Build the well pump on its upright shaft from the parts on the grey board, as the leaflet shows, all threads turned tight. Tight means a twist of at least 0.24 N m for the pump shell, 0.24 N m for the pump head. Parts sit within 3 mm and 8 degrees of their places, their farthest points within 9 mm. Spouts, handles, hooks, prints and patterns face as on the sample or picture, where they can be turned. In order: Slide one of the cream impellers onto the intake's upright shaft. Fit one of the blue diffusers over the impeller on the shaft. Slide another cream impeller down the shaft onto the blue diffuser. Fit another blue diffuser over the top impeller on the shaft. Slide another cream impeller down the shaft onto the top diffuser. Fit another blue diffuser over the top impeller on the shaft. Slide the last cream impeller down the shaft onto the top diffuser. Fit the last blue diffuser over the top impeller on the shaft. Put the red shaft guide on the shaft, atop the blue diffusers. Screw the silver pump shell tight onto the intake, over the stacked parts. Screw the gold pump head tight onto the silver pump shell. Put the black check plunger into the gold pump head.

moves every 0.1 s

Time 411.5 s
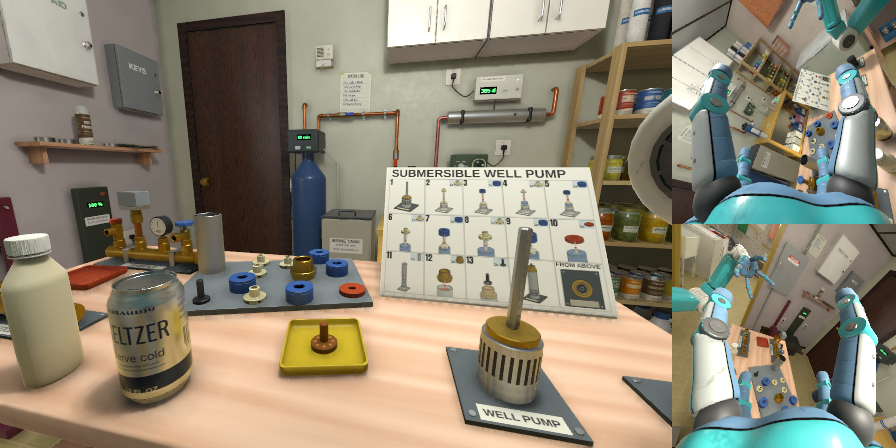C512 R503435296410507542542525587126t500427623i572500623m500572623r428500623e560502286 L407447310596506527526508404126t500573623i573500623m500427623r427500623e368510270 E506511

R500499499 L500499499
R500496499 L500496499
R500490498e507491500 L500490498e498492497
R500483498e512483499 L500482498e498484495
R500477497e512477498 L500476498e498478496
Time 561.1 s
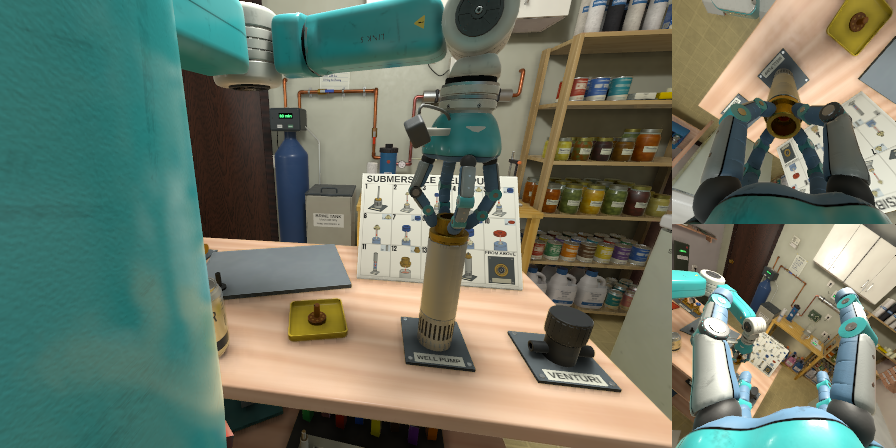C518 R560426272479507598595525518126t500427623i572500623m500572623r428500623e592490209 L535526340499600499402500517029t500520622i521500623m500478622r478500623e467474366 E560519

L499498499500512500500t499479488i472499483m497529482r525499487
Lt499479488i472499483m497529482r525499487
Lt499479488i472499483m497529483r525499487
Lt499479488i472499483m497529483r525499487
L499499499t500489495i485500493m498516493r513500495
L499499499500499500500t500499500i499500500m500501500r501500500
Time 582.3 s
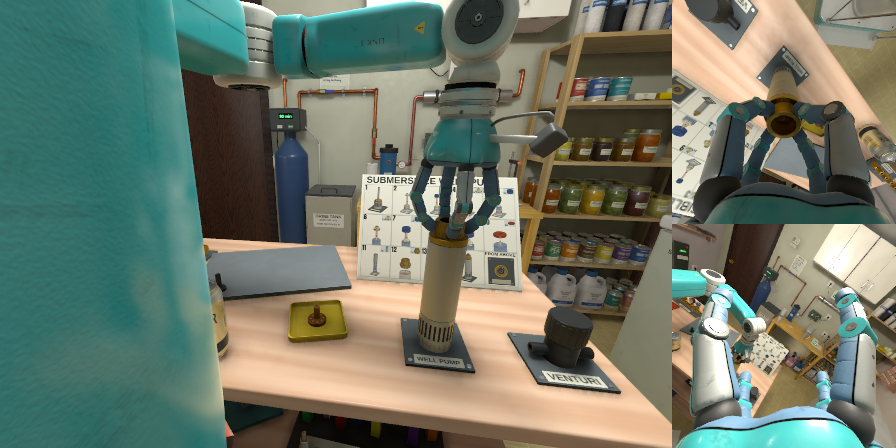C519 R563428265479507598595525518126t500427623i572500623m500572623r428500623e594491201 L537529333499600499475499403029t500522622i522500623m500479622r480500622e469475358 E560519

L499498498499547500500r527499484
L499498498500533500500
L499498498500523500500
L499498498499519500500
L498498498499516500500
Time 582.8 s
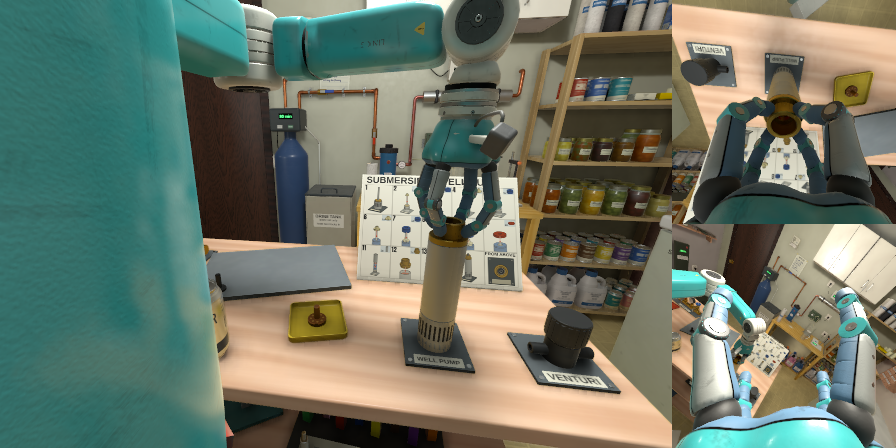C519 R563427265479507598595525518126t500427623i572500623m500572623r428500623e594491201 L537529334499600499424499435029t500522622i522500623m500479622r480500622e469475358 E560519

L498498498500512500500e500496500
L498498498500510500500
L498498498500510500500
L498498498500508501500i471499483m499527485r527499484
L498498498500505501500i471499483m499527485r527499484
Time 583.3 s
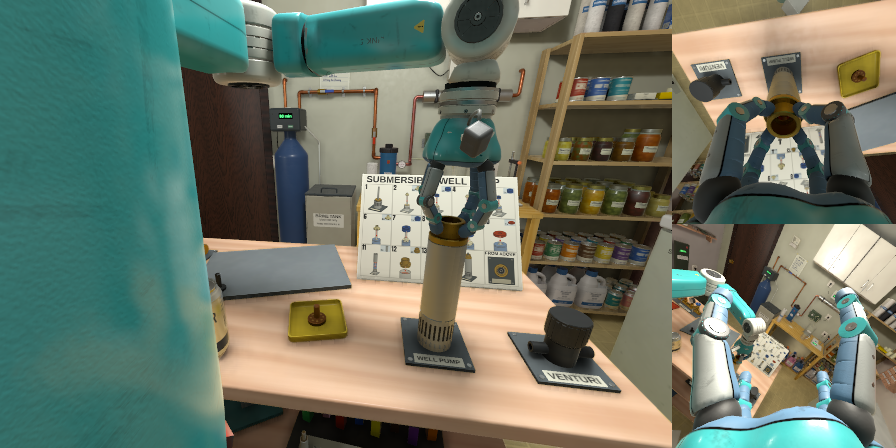C519 R563427265479507598595525518126t500427623i572500623m500572623r428500623e594491201 L537528333500600499413499450029t500522622i522500623m500479622r480500622e469474358 E560519

L498498498499504500500i471499483m499527485r527499484
L498498498499504500500i471499483m499527485r527499484
L499498499501499500500i471498483m499527485r527498484
Li471498483m499527485r527498484
Li471498483m499526485r527498484
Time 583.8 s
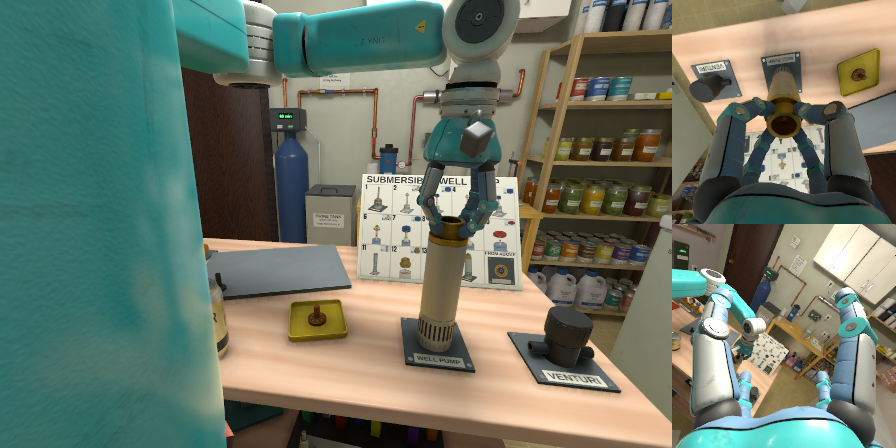C519 R563427265479507598595525518126t500427623i572500623m500572623r428500623e595491201 L537528334500600500413499451029t500522622i522500623m500480622r480500622e469474358 E560519

Li471498483m498526485r527498484
Li471498483m498526485r527498484
L499498499500502500500i471498483m498526485r527498484
L499498499500504500500i471498483m498526485r527498484
L499498499500505500500i471498483m498526485r527498484
L499498499500504500500i471498483m498526485r527498484
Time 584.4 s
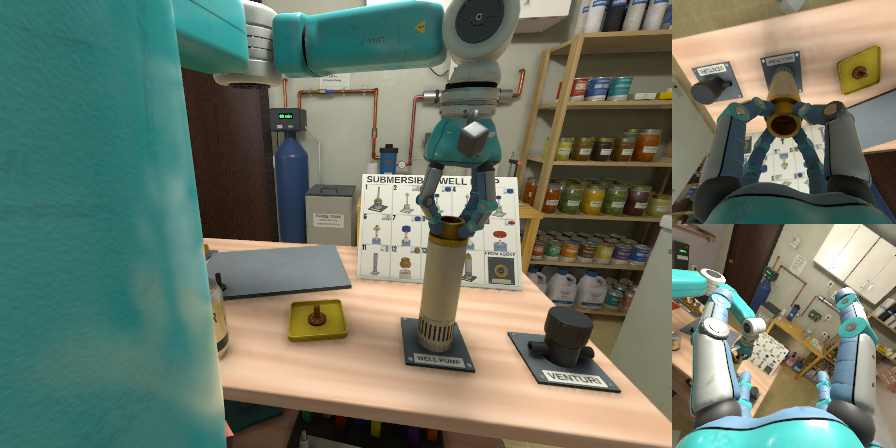C519 R563427265479507598595525518126t500427623i572500623m500572623r428500623e595491201 L537528334500600500411499454029t500522622i522500623m500480622r480500622e469474358 E560519

L499498499500504500500i471498483m498526485r527498484
Li471498483m498526485r527498484
Li471498483m498526485r527498484
Li471498483m498526485r527498484
Li471498483m498526485r527498484
Li471498483m498526485r527498484
Li471498483m498526486r527497485
L498498499i471497483m498526486r527497485
Li471497483m498526486r527497485
Li471497483m497526485r527497484
Li471497483m497526485r527497484
Li471497483m497526485r527497484
Lt500484492i475498486m498523488r523498487
L498498499500501501500t500493497i489499496m499510496r510499496
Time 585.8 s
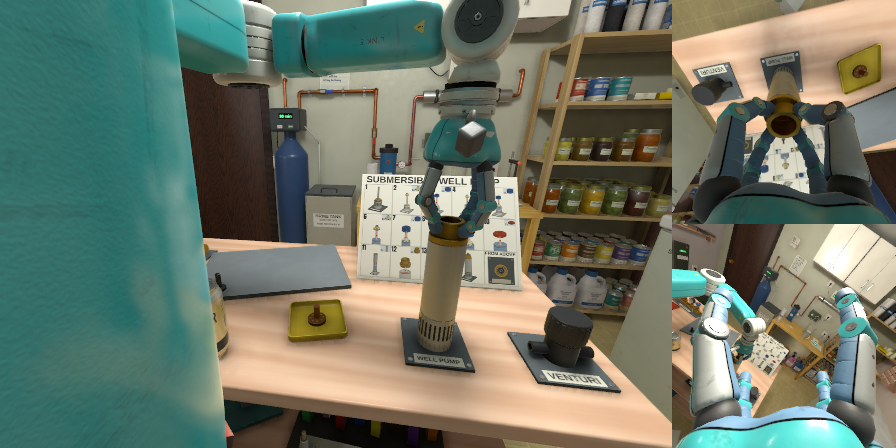C519 R563427265479507598595525518126t500427623i572500623m500572623r428500623e594491201 L537528334500600500411500455029t500522622i522500623m500479622r480500623e469474358 E560519

L498497499500500501500t500501500i501500500m500499500r499500500
Lt500502500i502500500m500498500r498500500
L498497499t500503500i503500500m500498500r497500500
L499495499t500504500i503500500m500497500r497500500
L499492499t500508500i508500500m500492500r491500500
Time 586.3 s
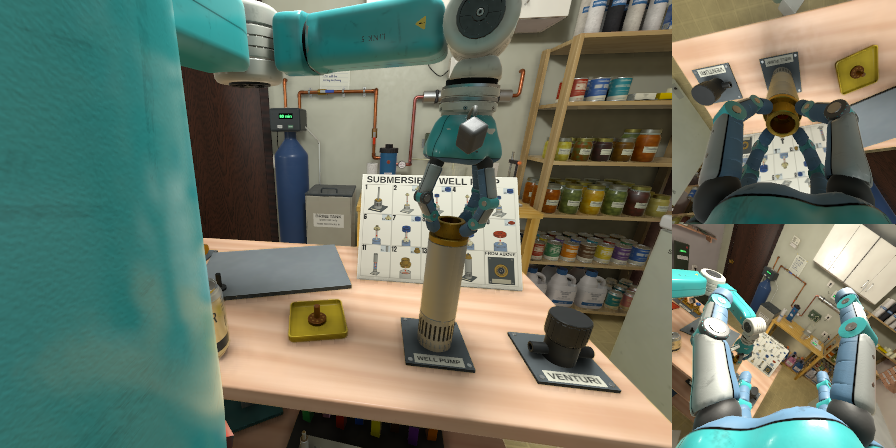C519 R563427265479507598595525518126t500427623i572500623m500572623r428500623e595491202 L537527333499600500411499455038t500526622i526500623m500475623r476500623e470474358 E560519

L498486500i507500500m500491500r491500500
L495481502t500499501i497500500m500502500r501500500
L485485505500498499500t500490501i492500500m500507500
L473493509500496500500i489500500m500511500r510500500
L462503513500494500500t500496499i493500498m500507498r508500498
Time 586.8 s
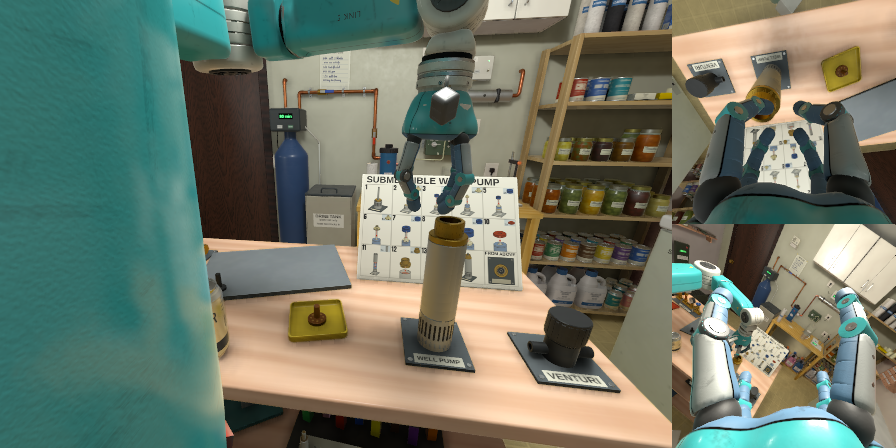C519 R563427265479507598595525518126t500427623i572500623m500572623r428500623e595491202 L531521336499600500412499452034t500523624i524500623m500476623r475500623e462470359 E560519

L456512515500492500500t500498500i498500500m500501500r501500500
L453516516500489500500t500496499i496500499m500504499r503500499
L452518516500488500500t500488496i486500495m500513495r513500495
L452518516500487500500t500499500i499500500m500501500r501500500
L453518516500486500500t500494498i491500497m500508497r509500497
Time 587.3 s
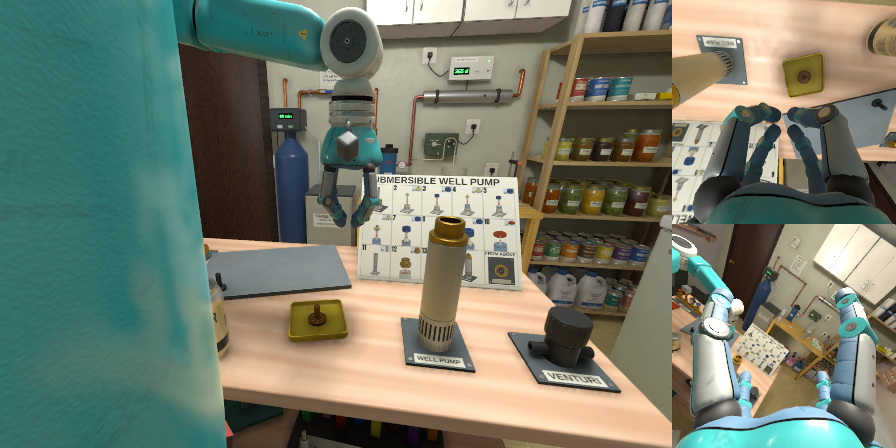C519 R563427265479507598595525518126t500427623i572500623m500572623r428500623e595491202 L503532346500600500426499433018t500516621i515500621m500485621r484500621e435462354 E560519

L453518516500486500500t500505502i506500503m500495503r495500503
L452518516500486500500
L452518516500485500500
L453518516500485500500
L453518516500487500500
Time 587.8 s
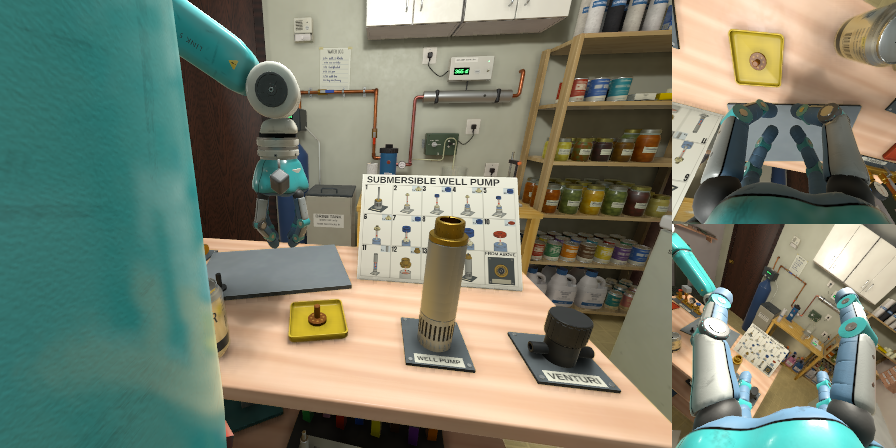C519 R563427265479507598595525518126t500427623i572500623m500572623r428500623e595491202 L480542354500600499445499416024t500519623i519500623m500481623r481500623e420449343 E560519

L453518516500487501500
L453518515500488501500
L453519515500489500500e492494491
L455519515500491500500
L460518513500494500500
